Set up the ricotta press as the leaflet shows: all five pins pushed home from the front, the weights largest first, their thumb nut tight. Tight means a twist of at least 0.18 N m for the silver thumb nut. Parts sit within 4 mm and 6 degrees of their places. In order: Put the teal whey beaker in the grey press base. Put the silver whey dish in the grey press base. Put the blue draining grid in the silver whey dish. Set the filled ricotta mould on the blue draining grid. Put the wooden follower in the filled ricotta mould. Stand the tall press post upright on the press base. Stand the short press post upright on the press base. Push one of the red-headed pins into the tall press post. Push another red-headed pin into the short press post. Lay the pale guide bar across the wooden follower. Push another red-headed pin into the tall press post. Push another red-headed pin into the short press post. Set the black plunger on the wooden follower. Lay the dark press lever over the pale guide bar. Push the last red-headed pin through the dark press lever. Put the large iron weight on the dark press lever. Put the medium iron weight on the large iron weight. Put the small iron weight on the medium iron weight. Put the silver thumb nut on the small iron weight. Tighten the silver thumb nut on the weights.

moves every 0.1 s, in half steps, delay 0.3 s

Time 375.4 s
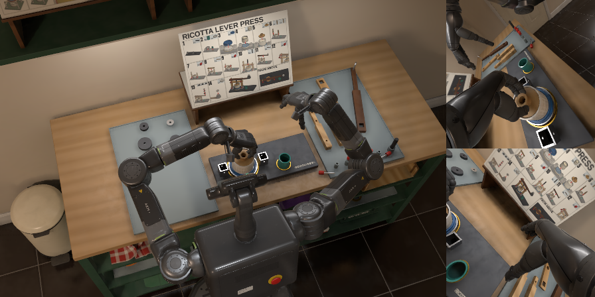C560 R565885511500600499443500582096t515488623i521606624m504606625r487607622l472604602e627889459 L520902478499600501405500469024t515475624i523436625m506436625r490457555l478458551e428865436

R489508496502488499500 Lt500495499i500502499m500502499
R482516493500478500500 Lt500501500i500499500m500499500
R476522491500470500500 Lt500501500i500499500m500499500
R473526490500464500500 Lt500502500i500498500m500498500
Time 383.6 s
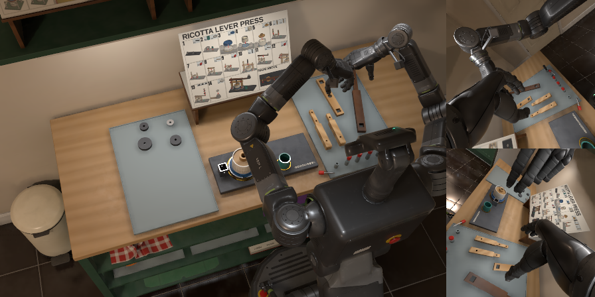C560 R619853530500600500400500494096t515488623i521606624m504606625r487607622l472604602e682846483 L595834503500600501405500469039t515480624i524427625m506426626r490460566l478461559e521823452

hold
hold
hold
hold
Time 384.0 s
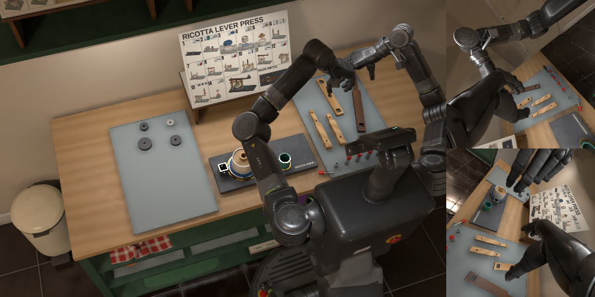C560 R620853530500600500400500494096t515488623i521606624m504606625r487607622l472604602e682846483 L596834503499600501405500469039t515480624i524427625m506426626r490460566l478461559e521823453

hold
Rr500498500
Ri501500500m501500500r500475500l501490505
Ri502500500m502500500r501445484l504460505
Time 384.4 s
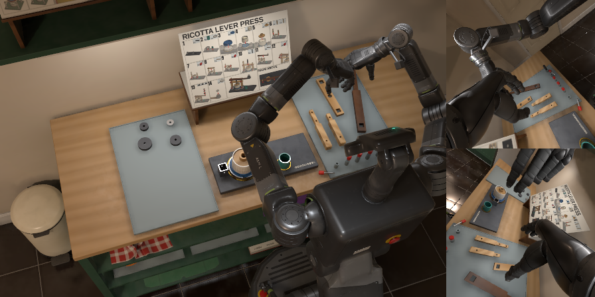C560 R619853530500600500400500494096t515488623i521606624m504606625r487607622l472604602e682846483 L596834503500600501405500469039t515480624i524427625m506426626r490460566l478461559e521823452

Ri502500500r502442458l507438483
Rr502464447l506450456
Rr501489464l503478457
Rr501499486l500499478
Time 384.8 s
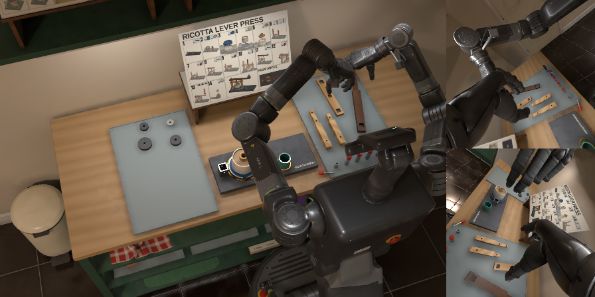C560 R619853530500600500400500494096t515488623i522605624m505606625r487589622l473597606e682846483 L596834503500600501405500469039t515480624i524427625m506426626r490460566l478461559e521823453

Rr500501497l501500494
R498500497t500503501i500494501m500497500r500500498l500500496 L495498496
R492512496500498500500t500509501i500488501m500491500r500500499 L483502490500496500500
R485532494500496500500t500512501i501486501m500488500 L466506481500494500500
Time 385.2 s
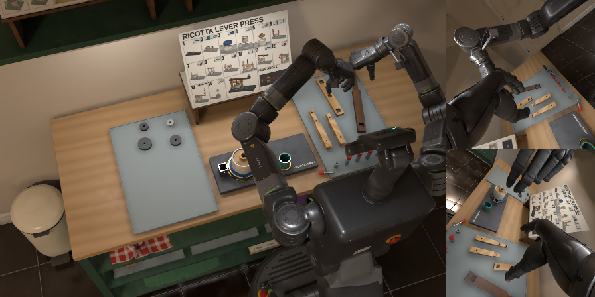C560 R619853530500600500400500494096t515488623i523606624m506606625r490540568l479538565e682846483 L596834503500600501405500469039t515480624i524427625m506426626r490460566l478461559e521823452

R474560489500492500500t500512500i501488500m500488500 L437512469500488500500
R465580486500488500500t500511500i500489500m500488500 L416516460500484500500
R459596485500486500500t500513500i500489500m500488500 L401520454500480500500
R459600485502486499500t500514500i500489500m500488500 L397520452500480500500
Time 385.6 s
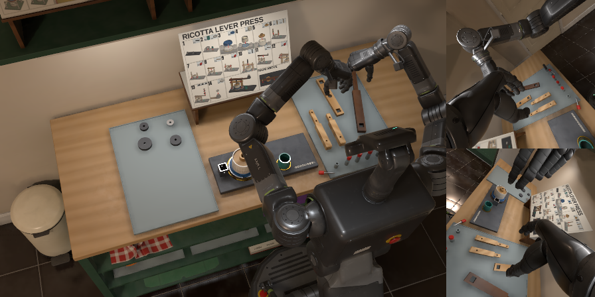C560 R618856530500600500400500493084t515497624i523593626m506598625r490540566l478539560e682847483 L593835501499600501406500467039t515480624i524427625m506426626r490460566l478461559e518824451

R459602485502486499500t500512500i500495500m500488500 L397520452500480500500
R459602485500486500500t500503500i500495500m501495500 L397522452499480498500
R459600485501486502500t500502500m501496500 L400524452497480500500
R462600486501488502500t500502500 L397526452498480501500
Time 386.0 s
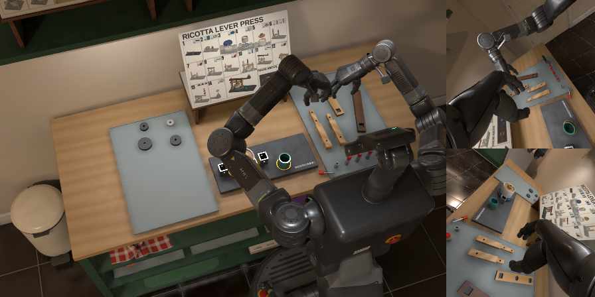C560 R611875527500600500401500484054t515512624i524579626m506582625r490540566l478539560e679856480 L574839493499600502411500455039t515480624i524427625m506426626r490460566l478461559e501831442

R466594488500488500500t501515498i499493499m500492498r500500498l501501498 L397526452498480501500e429516411
R472586489502490499500t500501500i500499500m500499500r500500499l501500500 L398530454500480500500e433514403
R481574492t500498500i500502500r500500501 L401534454500482500500
R491562494501498502500t499494501r500500501 L401538454498482501500
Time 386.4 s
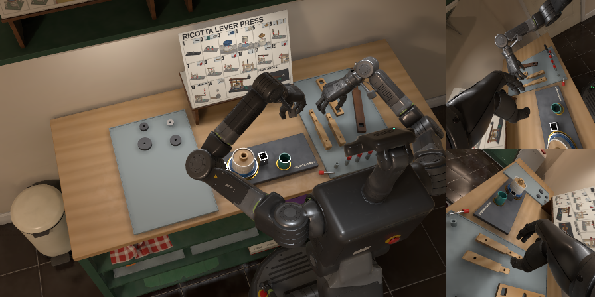C560 R603896525500600500403500474042t515518624i524574626m507575625r490540566l478539560e673864477 L554844484500600501418500443039t515480624i524427625m506426626r490460566l478461559e485837427

R498542497 L404538454498482501500
R499524498 L405540456498480501500
L405546456500480500500
R502502499 L408548456500482500500
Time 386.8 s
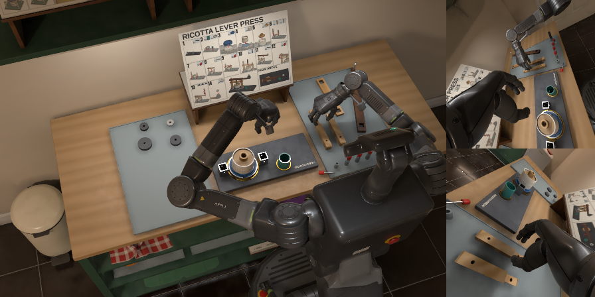C560 R599911523500600500405500470038t515521624i524574625m507574625r490540566l479539560e669869475 L536850476500600501425501434039t515480624i524427625m506426626r490460566l478461559e473840406

L408550456500482500500
R502498499 L409552458498482501500
L410556460498482501500
L412556458500482500500
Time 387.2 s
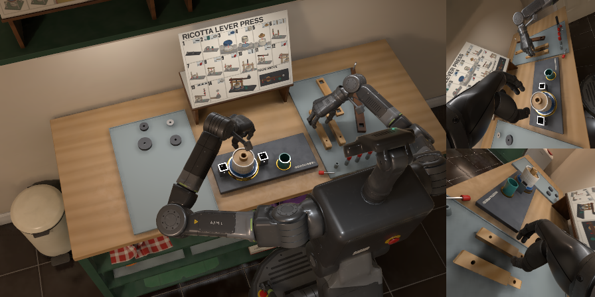C560 R598915523499600500405500470040t515519625i524575625m507574625r490540566l479539560e668870474 L514860466500600501436501423039t515480624i524427625m506426626r490460566l478461559e466840383

L412556458500482500500
L412556458500482500500
L413556460500482500500
L413556460498482501500
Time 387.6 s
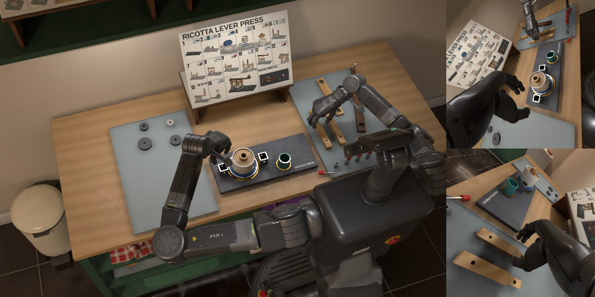C560 R598915523499600500405500470040t515519625i524575625m507574625r490540566l479539560e668870474 L495872458500600500446500416039t515480624i524427625m506426626r490460566l478461559e465833363

L417554462498482501500
L424550464500484500500
L441538471501488502500
L463524480501492502500
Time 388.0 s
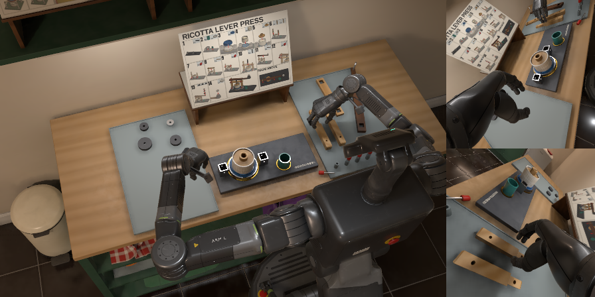C560 R598915523499600500405500470040t515519625i524575625m507574625r490540566l479539560e668870474 L477884449500600500458500409039t515480624i524427625m506426626r490460566l478461559e466823352

L484510492
hold
hold
hold
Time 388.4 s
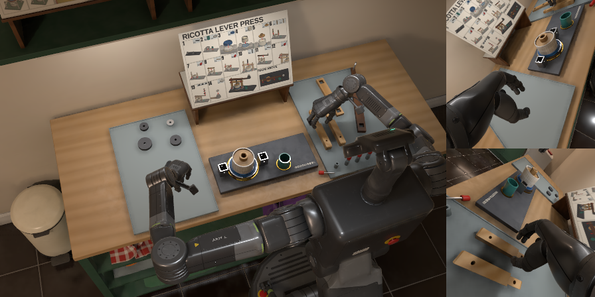C560 R598915523500600500405500470040t515519625i524575625m507574625r490540566l479539560e668870474 L464892444500600501466500406039t515480624i524427625m506426626r490460566l478461559e467819350

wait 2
R504500499 L506496501
R506500501
hold
L503498500
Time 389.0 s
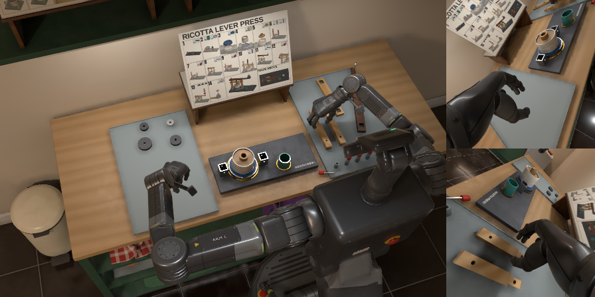C560 R598915523500600500405500470040t515519625i524575625m507574625r490540566l479539560e668870474 L464893443500600501466500406039t515480624i524427625m506426626r490460566l478461559e467819350

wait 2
R502502499
R501510502
R501520502499498498500
R503526500
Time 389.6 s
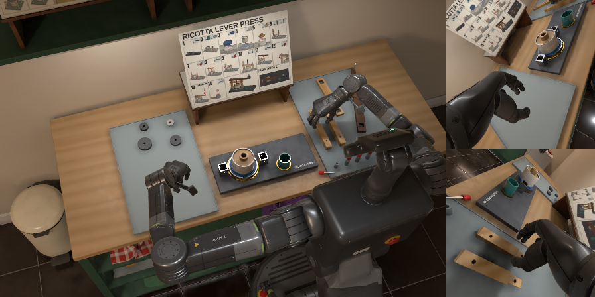C560 R599916523500600500405500470040t515519625i524575625m507574625r490540566l479539560e668870474 L464893444500600500466500406039t515480624i524427625m506426626r490460566l478461559e467819350

R503526500
R503526500
R502520499
R502516499
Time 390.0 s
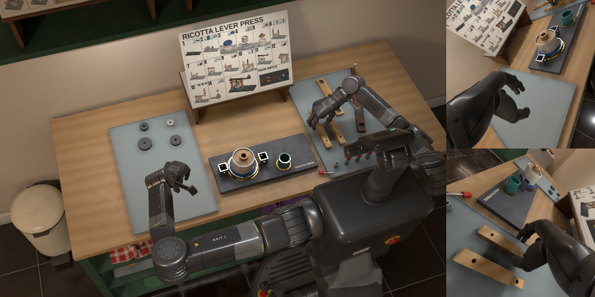C560 R598918524500600500405500469040t515519625i524575625m507574625r490540566l479539560e667871474 L464893444500600501466500406039t515480624i524427625m506426626r490460566l478461559e467819350

R503508500
R503504500
hold
hold
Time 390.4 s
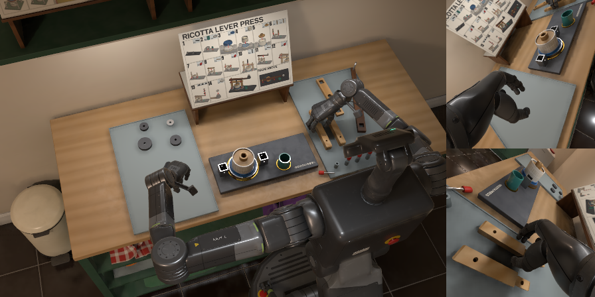C560 R598924524500600500405500469040t515519625i524575625m507574625r490540566l479539560e666872473 L464893444500600500466500406039t515480624i524427625m506426626r490460566l478461559e467819350

hold
Rt500505500i500496500m500497500
Rt500507500i500495500m500495500
Rt500507500i500495500m500495500
Rt500506500i500495500m500495500
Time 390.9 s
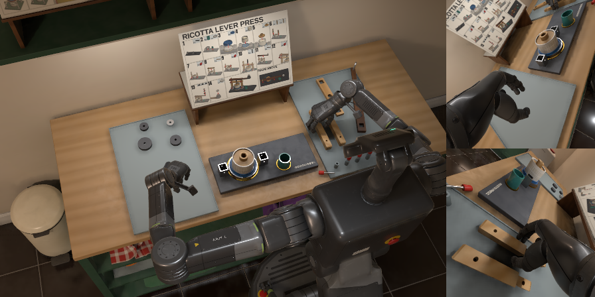C560 R599924524500600500405500469040t515519625i524575625m507574625r490540566l479539560e666872473 L464893444500600500466500406039t515480624i524427625m506426626r490460566l478461559e467819350

Rt500505500i500495500m500495500
Rt500505500i500495500m500495500
Rt500505500i500495500m500495500
Rt500502499i500499499m499499499
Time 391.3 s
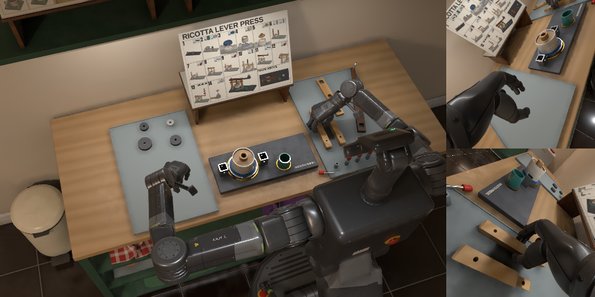C560 R599924524500600500405500469027t515527625i524569625m507568625r490540566l479539560e666872473 L464893444500600500466500406039t515480624i524427625m506426626r490460566l478461559e467819350

Rt501516495i499493498m499493497r500500498l500501498
Rt503529488i498487495m499487494r500500497l500500497
R502496499t504535484i498483494m499483492r500500497l501500497
R502488499t504533485r500500497l501500497
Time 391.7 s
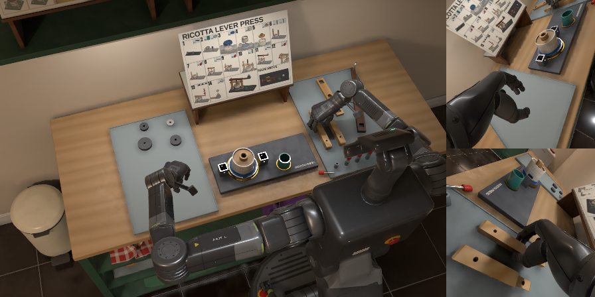C560 R598924524500600500405500469021t515529625i524565626m507565626r490540566l479539560e666872473 L464893444500600500466500406039t515480624i524427625m506426626r490460566l478461559e467819350

R502474499i497482493r500500497
R498454497503500500500i497482494r500500497l500500498
R490436493507500502500r500500497l500500498
R475426483512500503500
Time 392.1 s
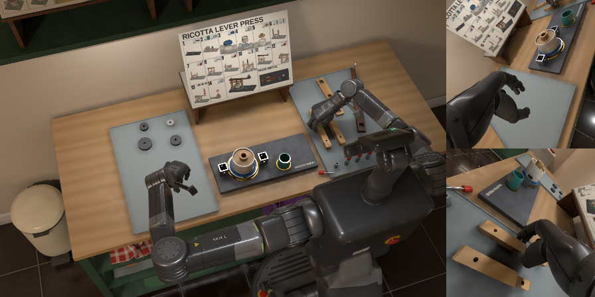C560 R599923524500600500405500469018t515532624i524565625m506565625r490540562l479539556e666872473 L464893444500600500466500406039t515480624i524427625m506426626r490460566l478461559e467819350

R461422474516500505500r500501497l500501498
R445422463523500508500
R436424458530500510500
R431426454533500511500r499501499l500501499
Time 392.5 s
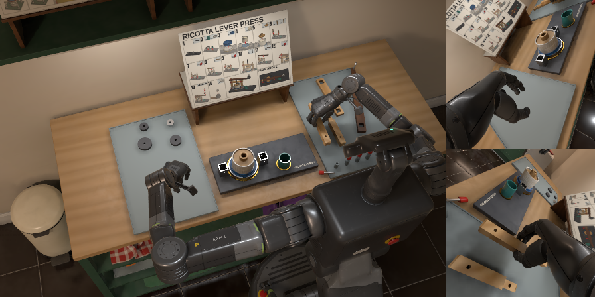C560 R595910522499600506405501469018t515532624i524565625m506565625r490540559l479539554e669870474 L464893444500600500466500406039t515480624i524427625m506426626r490460566l478461559e467819350

R428426454534500512500
R425428453534500512500
R425432453534500512500r500502499l500501499
R424434452534500512500
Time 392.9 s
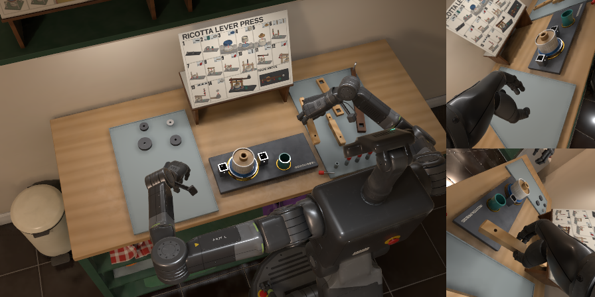C560 R581895514493596527405501469018t515532624i524565625m506565625r490541557l478541552e669871473 L464893444500600500466500406039t515480624i524427625m506426626r490460566l478461559e467819350

R423440450535500514500
R420446450537500513500
R420454450537500513500
R420464450537500513500
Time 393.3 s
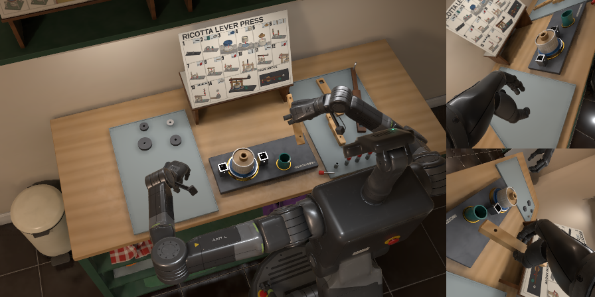C560 R568883506486588546405501470018t515532624i524565625m506565625r490543556l478542551e663872474 L464893444500600500466500406039t515480624i524427625m506426626r490460566l478461559e467819350

R419474448538498511500
R419484451538500511500
R419490451538500514500
R419500451538500514500
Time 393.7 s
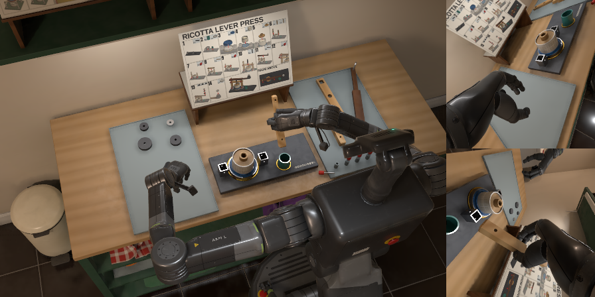C560 R549873496479569569405500470018t515532624i524565625m506565625r490543556l478542551e650875473 L464893444500600500466500406039t515480624i524427625m506426626r490460566l478461559e467819350

R421508451538500511500
R420514452538500511500
R421520454537500513500
R421524454537498513500t503532486i497481493e447500472
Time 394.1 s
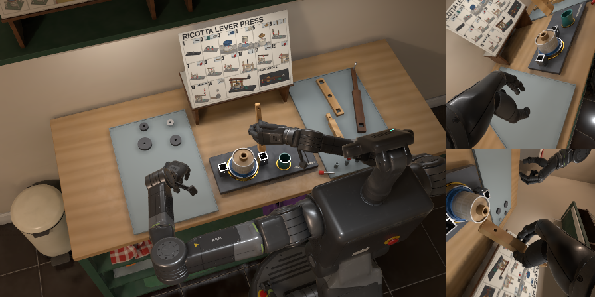C560 R531871486473547584405500470018t515532624i524565625m506565625r490543556l478542551e637879467 L464893443500600500466500406039t515480624i524427625m506426626r490460566l478461559e467819350

R421528454538498511500e443478497
R426530460536500511500e439468505
R435538466530500510500e443482487
R454542475522498509500e461496474
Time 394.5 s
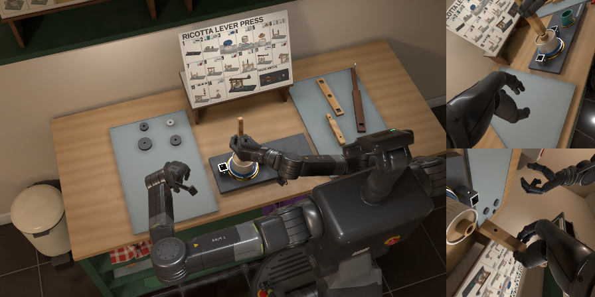C560 R515874477471522593405500470018t515532624i524565625m506565625r490543556l478542551e626883458 L464892443500600501466500406039t515480624i524427625m506426626r490460566l478461559e467819350

R472546483514498505500
R491536494
R499524498
R504512502500500500500
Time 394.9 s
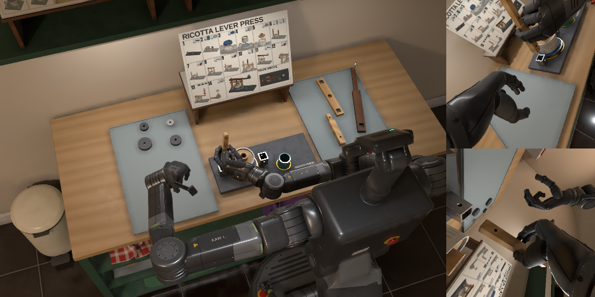C560 R502881470470501595405499470018t515532624i523565625m506565625r490543556l478542551e615879456 L464893443500600501466500406039t515480624i524427625m506426626r490460566l478461559e467819350

hold
hold
hold
R501496502
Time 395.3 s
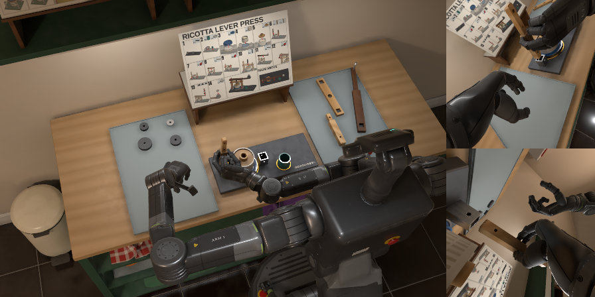C560 R501886470470500595405499470018t515532624i523565625m506565625r490543556l478542551e614880453 L464893443500600501466500406039t515480624i524427625m506426626r490460566l478461559e467819350

hold
R501496502
R501496502
hold
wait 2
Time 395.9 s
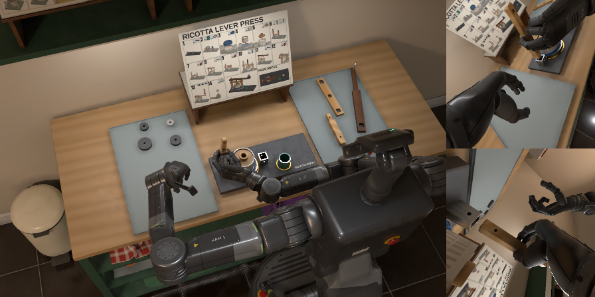C560 R501886470470500595405500470018t515532624i523565625m506565625r490543556l478542551e614880453 L464893443500600501466500406039t515480624i524427625m506426626r490460566l478461559e467819350

R504502502499498498500
R504506502498498497500t502532486
R505510504498498497500
R504510502498498497500
hold
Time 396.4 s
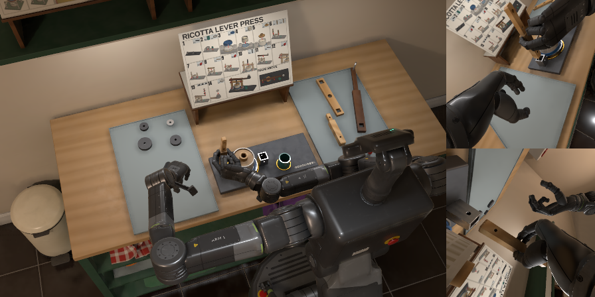C560 R501886470469500595405500469018t515532624i523565625m506565625r490543556l478542551e614880454 L464893443500600501466500406039t515480624i524427625m506426626r490460566l478461559e467819350

hold
hold
hold
hold
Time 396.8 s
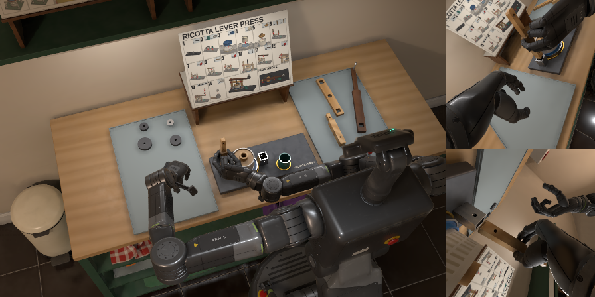C560 R502888471468502595405502468018t514532624i523564625m506565625r490543556l478542551e615880454 L464893443500600501466500406039t515480624i524427625m506426626r490460566l478461559e467819350

R503498500
R503500498
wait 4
R501500502498498501500
R502504503498498504500
R502508503498500504500
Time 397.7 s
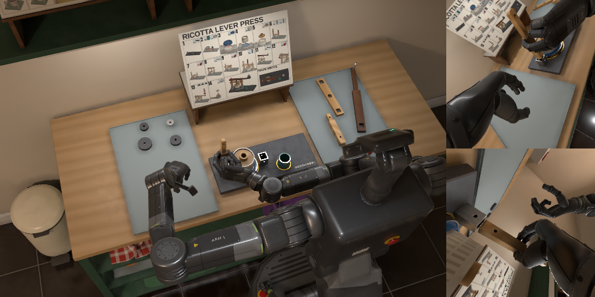C560 R502888470468502595405502468018t514532624i523564625m506565625r490543556l478542551e615881454 L464893443500600501466500406039t515480624i524427625m506426626r490460566l478461559e467819350

R503510500
R502508499
R502508499
R503510500
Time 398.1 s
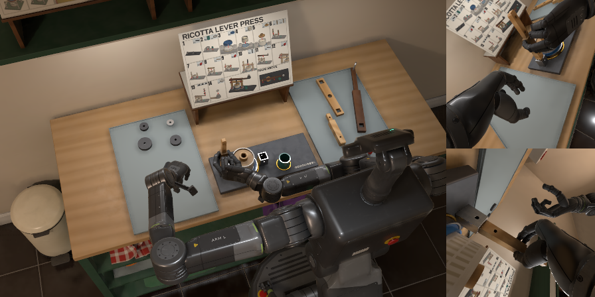C560 R502890471468503595405499468018t514532624i523564625m506565625r490543556l478542551e616881454 L464893443500600501466500406039t515480624i524427625m506426626r490460566l478461559e467819350

R503510500
R503510500
R501510502
R501510502
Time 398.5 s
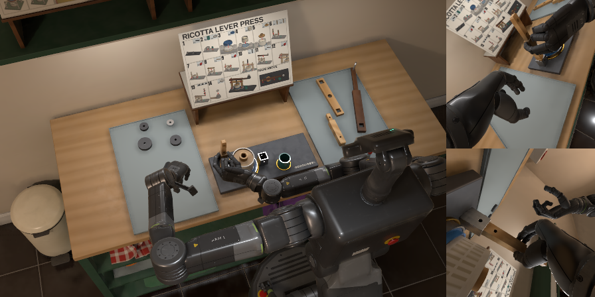C560 R502892470468503595405499468018t514532624i523564625m506565625r490543556l478542551e616881453 L464893443500600501466500406039t515480624i524427625m506426626r490460566l478461559e467819350

R503510500
R502510499
R502510499t504531486i497480492
R502508499
